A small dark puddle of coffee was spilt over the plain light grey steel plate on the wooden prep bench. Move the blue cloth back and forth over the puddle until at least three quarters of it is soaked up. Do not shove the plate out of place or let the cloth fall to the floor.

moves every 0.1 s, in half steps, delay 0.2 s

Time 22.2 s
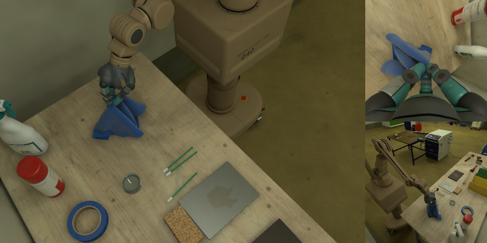C558 R439696388465585460407474525004t500487621i510506620m489506621e509584468

R502560500
R502532502
hold
hold
hold
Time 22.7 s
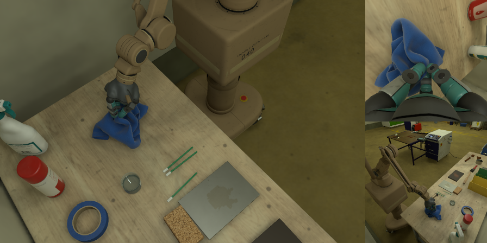C558 R439709388465585461407474525004t500487621i510506620m489506621e503591461

hold
R500508500t500520485i481489481m521488480
R500518500t500503496i498499495m504497494
R500520498t500484501i518511502m484509501
R500518500t500465501i539522501m464521500
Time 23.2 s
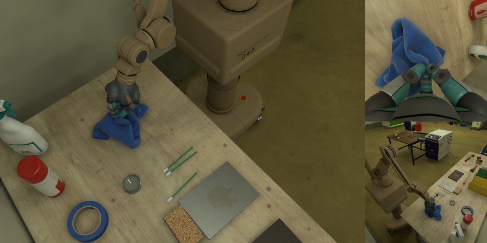C558 R439711388466585461407474525005t500487621i511506620m488507621e502592460

R500516502t500455498i538522499m460523497
R500512500t500468497i527516498m472516498
R500508500t500480495
R500506500t500489497i506503499m493504499
R500504500t500493498m498501499
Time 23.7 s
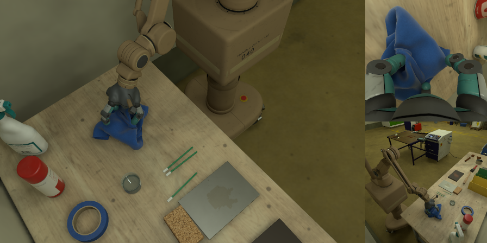C558 R439715388466585461407474525090t500443619i547527620m453527620e501595459

Rm499500500
Rt500499500
Rt500501501
Rt500502501
Rt500502501
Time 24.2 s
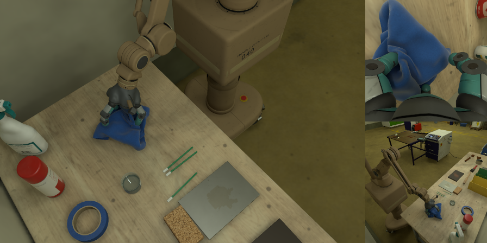C558 R439715388466585461407474525097t500438618i549528620m451529620e501595458

R500494500t500502501
R500484500t500502501
R500472500t500503501
R500462500
R500450502
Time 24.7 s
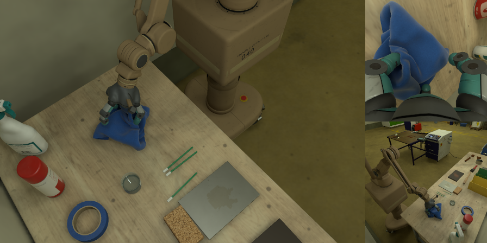C558 R439712388466585461407474525094t500442619i549528620m450529620e502593460

R500438502
R502426502
R504418504
R506418506
R508424510
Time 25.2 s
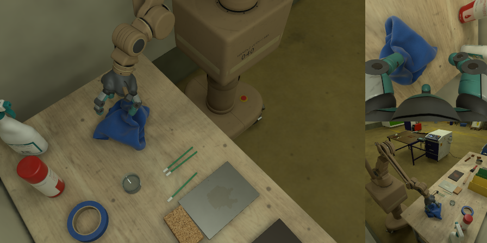C558 R439694389466586461407474525093t500443620i549528620m450529620e510583469

R510436512
R512446512
R510458510
R508470508
R504484504
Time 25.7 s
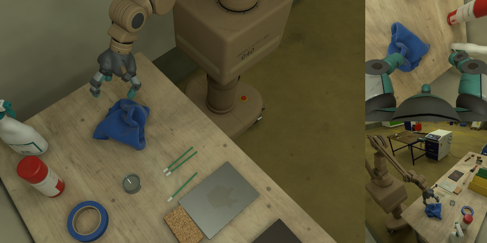C558 R442678392466585461407474525093t500443620i549528620m450529620e518575478

hold
hold
hold
hold
hold
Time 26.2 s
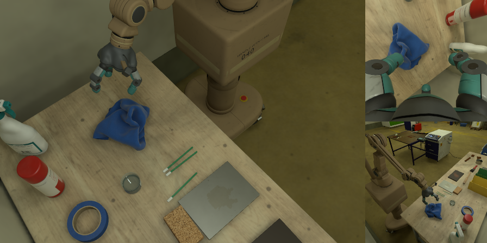C558 R442676392466585461407474525093t500443620i549528620m450529620e519574480

hold
hold
hold
hold
hold
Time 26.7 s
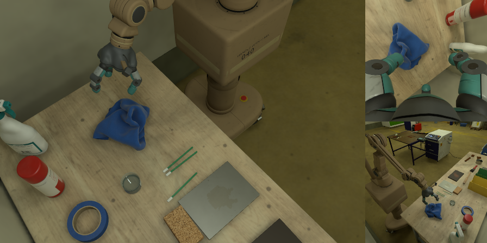C558 R442676392466585461407474525093t500443620i549528620m450529620e519574480

hold
hold
hold
hold
hold
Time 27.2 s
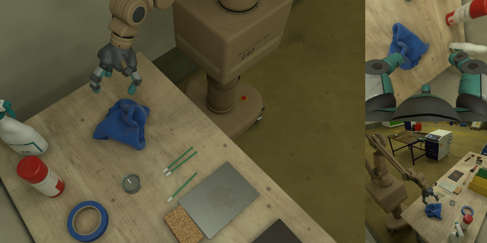C558 R442676392466585461407474525093t500443620i549528620m450529620e519574480

done
